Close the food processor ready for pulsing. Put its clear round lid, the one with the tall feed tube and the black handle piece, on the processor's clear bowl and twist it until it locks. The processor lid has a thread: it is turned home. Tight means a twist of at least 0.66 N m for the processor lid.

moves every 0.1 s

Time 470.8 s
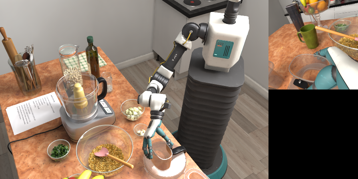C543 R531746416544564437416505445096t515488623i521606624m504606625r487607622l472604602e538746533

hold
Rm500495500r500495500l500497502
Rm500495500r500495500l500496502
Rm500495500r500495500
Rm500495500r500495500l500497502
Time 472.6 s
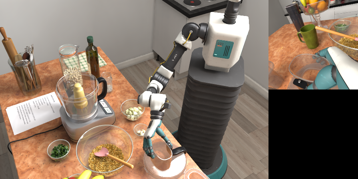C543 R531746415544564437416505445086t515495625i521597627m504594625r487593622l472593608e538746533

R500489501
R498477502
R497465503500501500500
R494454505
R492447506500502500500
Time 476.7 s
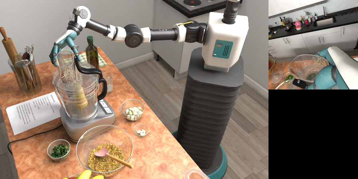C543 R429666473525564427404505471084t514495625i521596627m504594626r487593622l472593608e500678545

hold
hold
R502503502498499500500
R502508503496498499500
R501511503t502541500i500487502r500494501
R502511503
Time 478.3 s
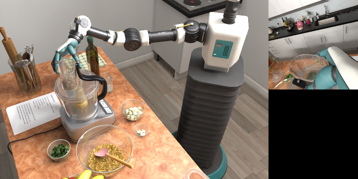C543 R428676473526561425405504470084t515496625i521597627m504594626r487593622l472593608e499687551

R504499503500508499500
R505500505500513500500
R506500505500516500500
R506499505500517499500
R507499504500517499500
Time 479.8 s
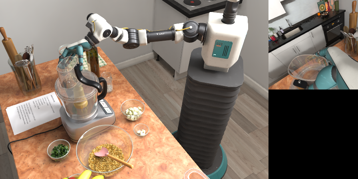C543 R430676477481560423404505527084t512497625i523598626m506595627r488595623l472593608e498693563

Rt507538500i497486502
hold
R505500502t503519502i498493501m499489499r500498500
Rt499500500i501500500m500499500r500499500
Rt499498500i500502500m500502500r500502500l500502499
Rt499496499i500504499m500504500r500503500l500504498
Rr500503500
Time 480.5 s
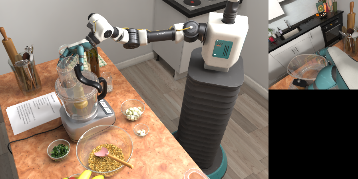C543 R431676477479561423405505530092t513494625i524605625m506598627r488597623l473593608e499693563

Rr500503500
Ri498497501m500501500l499504498
Ri498497501
Ri498497501
Ri498496501
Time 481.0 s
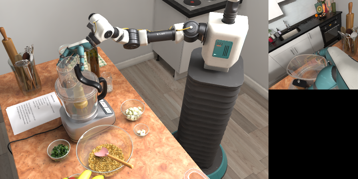C543 R431676477478561424405504531095t512493624i524605625m506600627r488600623l473594607e499693562

hold
Ri498495501
Ri498496501
Ri498496501
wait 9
Ri499495501
Ri499494501
Ri499494501
Ri499494501
Ri499494501
Ri499493502
Ri499493502
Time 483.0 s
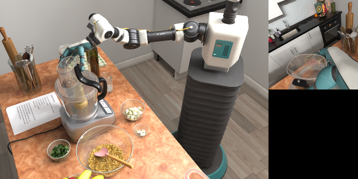C543 R431677477478561424405504531091t512493624i522597626m506600627r488600623l473595607e499693562

Ri499492502
Ri499491502
Ri498491501
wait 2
Ri499492501
Ri499491502
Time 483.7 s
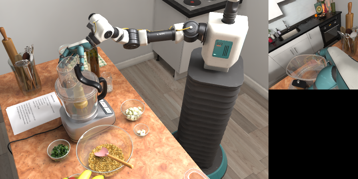C543 R430677477478561424405504532090t512492624i522595627m506600627r488600623l473595607e499693562

hold
Ri499492502
Ri499492501
hold
Ri499492501
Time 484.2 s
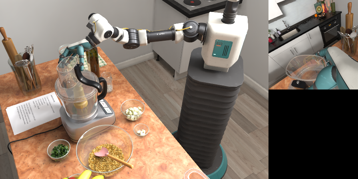C543 R430676478478561424405505532090t512492624i522595627m506600627r488600623l473595607e499693562

hold
hold
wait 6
R505496501
R506491505
R508483513
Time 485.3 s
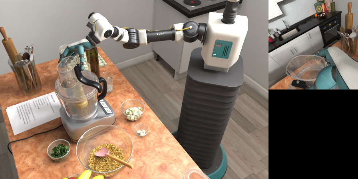C543 R431675478478561424405505531090t512492624i522595627m506600627r488600623l472596607e498693563

R512474523i500492501
R513468530
R512467533
R511470532t501499500i500502500m499503500r500503500l500504498
R509472530t502497499i500513498m499505499r500505499l500507496
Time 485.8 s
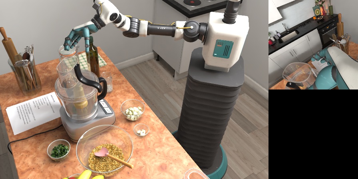C543 R436661493477561424405504532089t512492624i522590628m506601627r488602623l473597606e499683575

R507475526i500516497m498505499r500505499l500507496
R506480521t502497499r499504499l499507497e508473528
R505486512i499506498m499502499e508474523
R504491505e505485512
Rt501499500
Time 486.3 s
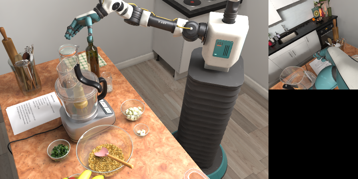C543 R438654502477561424405504532096t515489623i521604625m504606626r487606622l472604602e502671587

hold
Rl500499501
hold
Rl501500500
hold
Rl500501500
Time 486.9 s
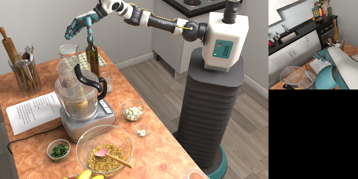C543 R438654501477561424405504532096t515488623i521604625m504606625r487606622l473603603e502671587

hold
hold
hold
hold
hold
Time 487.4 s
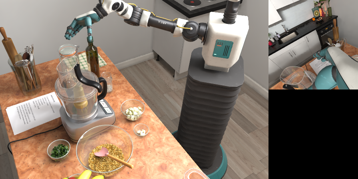C543 R438654501477561424405504532096t515488623i521604625m504606625r487606622l472604602e502671587

hold
hold
hold
hold
hold
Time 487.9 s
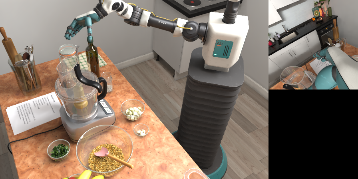C543 R438654501477561424405504532096t515488623i521604625m504606625r487606622l472604602e502671587

done
